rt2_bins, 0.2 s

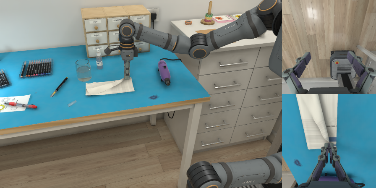R 590 -432 790, 3 1 -100, -9 -100 -1, 2. L 532 216 636, 0 0 -100, 0 -100 0, 106. Camera 773 518 1367, -21 -79 -58, -97 25 1

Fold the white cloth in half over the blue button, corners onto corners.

0 128 128 128 128 128 128 242 128 128 128 128 128 128 0
